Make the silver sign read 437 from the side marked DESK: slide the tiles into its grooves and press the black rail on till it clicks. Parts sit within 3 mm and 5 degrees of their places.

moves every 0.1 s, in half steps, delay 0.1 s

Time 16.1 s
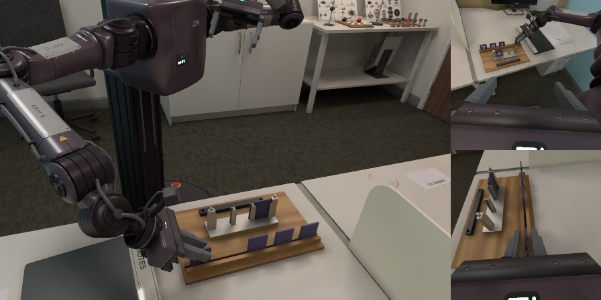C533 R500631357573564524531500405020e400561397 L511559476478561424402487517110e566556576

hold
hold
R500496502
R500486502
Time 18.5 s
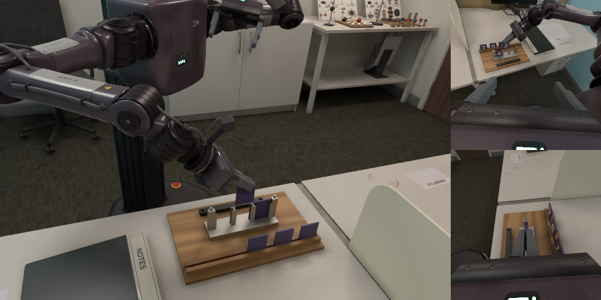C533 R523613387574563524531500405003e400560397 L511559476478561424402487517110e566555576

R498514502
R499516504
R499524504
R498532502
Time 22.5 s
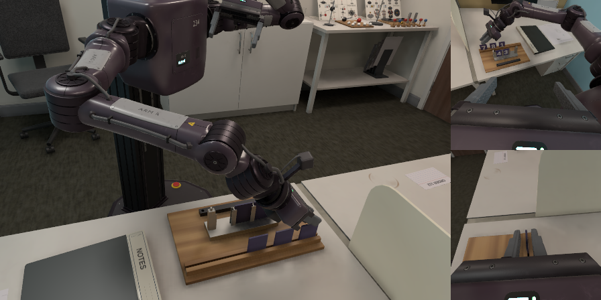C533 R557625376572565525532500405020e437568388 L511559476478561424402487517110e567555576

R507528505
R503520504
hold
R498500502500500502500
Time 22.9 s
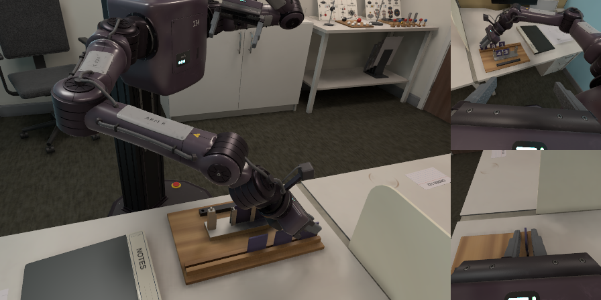C533 R559632377572566524532500405020e439570388 L511559476478561424402487517110e567555576

R501498504500500502480
R501498504
hold
hold
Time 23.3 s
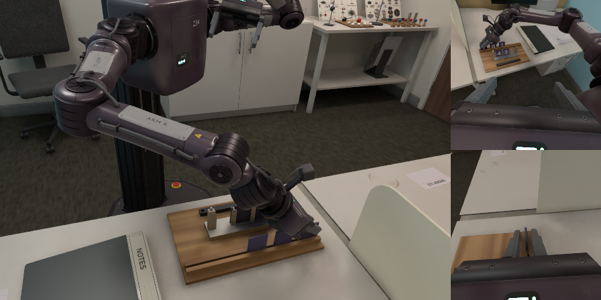C533 R559632377571566524532500405019e440570388 L511559476478561424402487517110e567555576

hold
hold
R498496502
R498486502
R498470502
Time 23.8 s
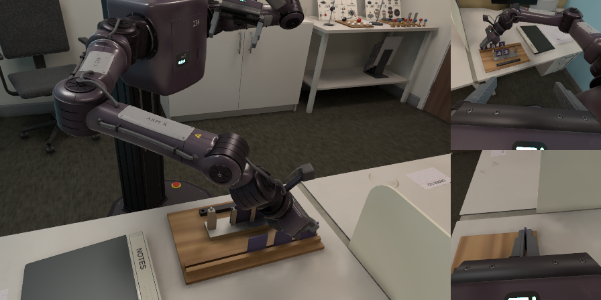C533 R559632377571566524532500405003e440570388 L511559476478561424402487517110e567555576

R494450503
R484436503
R456440501
R425454500
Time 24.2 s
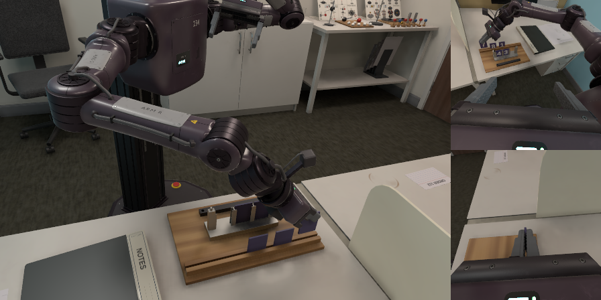C533 R556620377571566524532500405003e434566388 L511559476478561424402487517110e566555576

R407466499
R401472502
R401476502
R403476502
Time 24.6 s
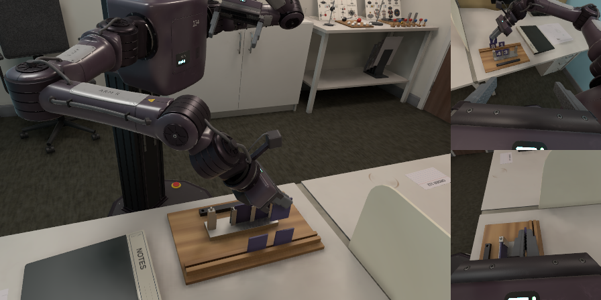C533 R539614377571566524532500405003e419563390 L511559476478561424402487518110e566555576

R403476504
R406480510
R430494528
R457508544
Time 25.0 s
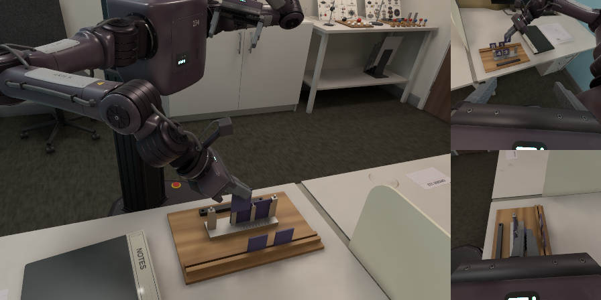C533 R518609377571566524532500405003e400560397 L511559476478561424402487517110e566555576

R482518536
R494520515
R499514504
hold
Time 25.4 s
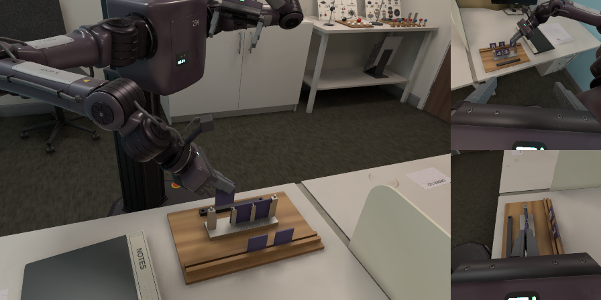C533 R512612384571566524532500405003e394558401 L511559476478561424402487517110e566556576

hold
hold
R498504502
R498510502502502500500
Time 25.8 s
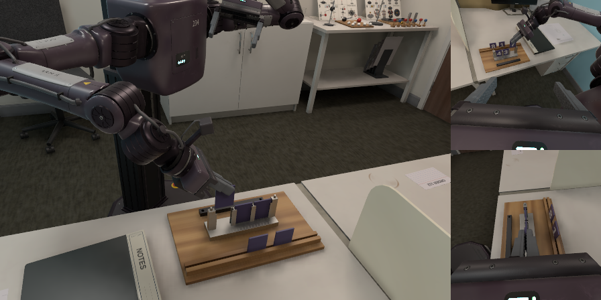C533 R512613383571566524532500405003e394558401 L511559476478561424402487517110e566555576

R498514502
R498516502
R500524502
R500532502
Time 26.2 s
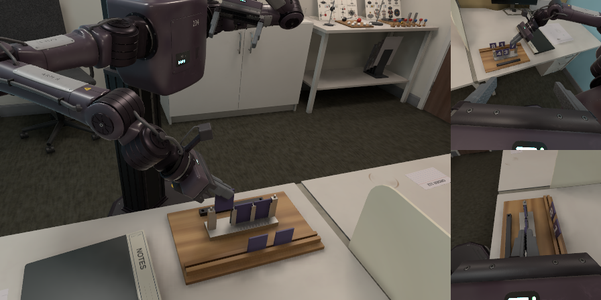C533 R512616383571566524531501405003e394558401 L511559476478561424402487517110e566555576

R499538504
R498540502
R498532502
R498522502
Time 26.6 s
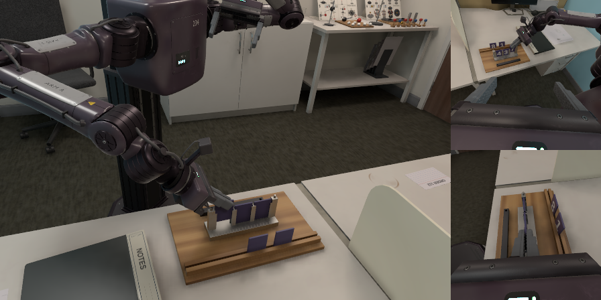C533 R512625383571566524531501405003e395559400 L511559476478561424402487517110e566555576

hold
hold
R498498502
hold
R498498502500500500537
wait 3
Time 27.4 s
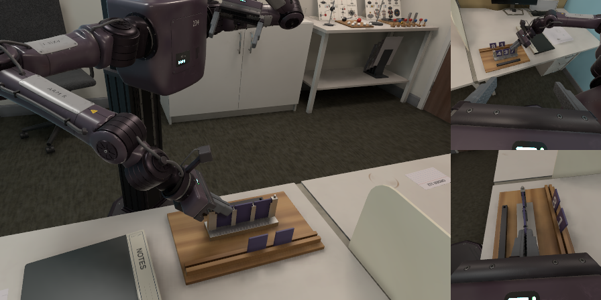C533 R512628383571566524531501405003e396559400 L511559476478561424402487517110e566555576

hold
hold
hold
hold
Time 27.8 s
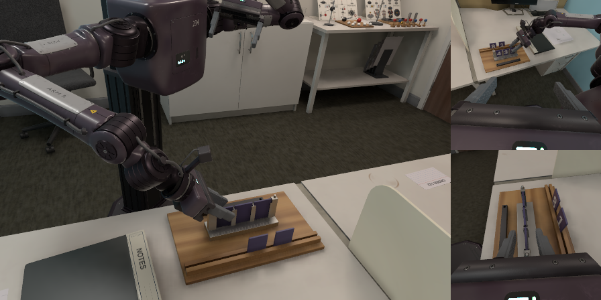C533 R511628383571566524531501405040e396559400 L511559476478561424402487517110e567555576

R501496504
R501486504
R501470504
R501452518500500498500e489506506
R504444538501498496500e484502511
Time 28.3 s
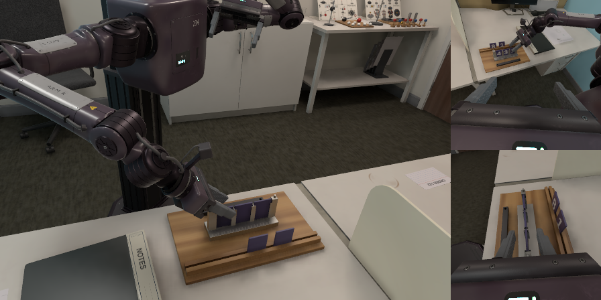C533 R512625384571566524531501405040e395559400 L511559476478561424402487517110e566555576

R509462567502498489500e478498514
R513496587502500488500
R512530571502500489500
R505558544
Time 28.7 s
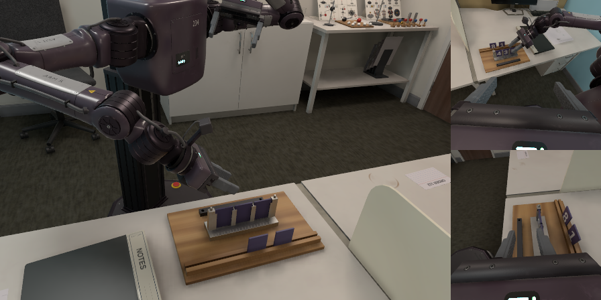C533 R514618397575561525532500405040e391559404 L511559476478561424402487517110e566555576

R503554518
R501536506500500498500
R498516502
hold
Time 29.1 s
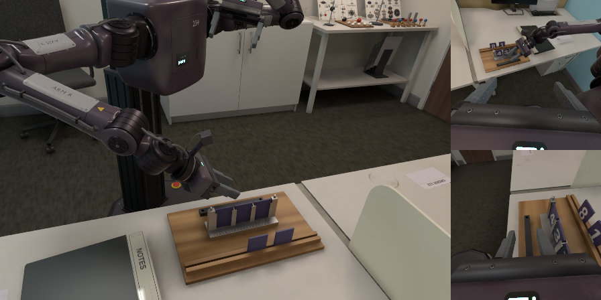C533 R515629402577559526532500405040e393559402 L511559476478562424402487517110e566555576

R498498502
hold
R500500502500500500490
R500508502
